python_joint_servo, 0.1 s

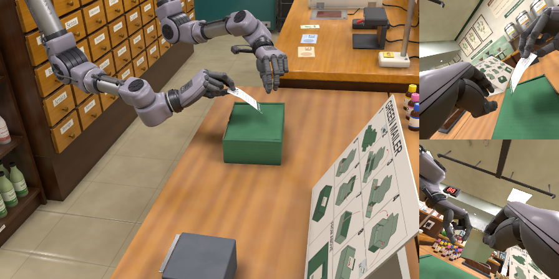R joints 11 -5 81 108 -46 -100, 589 4 1021, 63 71 -33, 29 18 94, 0, tips 15 42 123, 21 52 125, 5 55 125, -12 43 56, -28 40 51. L joints 18 0 88 51 -51 -47, 640 123 994, 43 -40 -81, -66 46 -59, 18, tips 15 -30 124, 22 -63 125, 5 -63 125, -11 -40 66, -27 -37 60. Torso joints 571. Base. Camera 1309 -858 1504, -59 63 -49, 75 66 -6
right.servo_j([0.195, -0.084, 1.409, 1.891, -0.804, -1.740])
right.gripper.move(0.000)
right.move_thumb(0.015, 0.042, 0.123)
right.move_index(0.021, 0.052, 0.125)
right.move_middle(0.005, 0.055, 0.125)
right.move_ring(-0.012, 0.043, 0.056)
right.move_little(-0.028, 0.040, 0.051)
left.servo_j([0.322, -0.002, 1.538, 0.885, -0.890, -0.818])
left.gripper.move(0.018)
left.move_thumb(0.015, -0.030, 0.124)
left.move_index(0.022, -0.063, 0.125)
left.move_middle(0.005, -0.063, 0.125)
left.move_ring(-0.011, -0.040, 0.066)
left.move_little(-0.027, -0.037, 0.060)
torso.move(0.571)
base.move(0.000, 0.000, 0.000)

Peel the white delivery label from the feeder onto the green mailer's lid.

right.servo_j([0.293, -0.104, 1.224, 1.956, -0.801, -1.864])
right.move_thumb(0.017, 0.053, 0.120)
right.move_index(0.020, 0.040, 0.121)
right.move_middle(0.005, 0.051, 0.123)
right.move_ring(-0.012, 0.042, 0.056)
right.move_little(-0.027, 0.040, 0.051)
left.servo_j([0.321, -0.002, 1.538, 0.885, -0.889, -0.818])
left.move_index(0.022, -0.064, 0.125)
left.move_middle(0.005, -0.064, 0.125)
left.move_ring(-0.011, -0.040, 0.065)
left.move_little(-0.027, -0.037, 0.059)
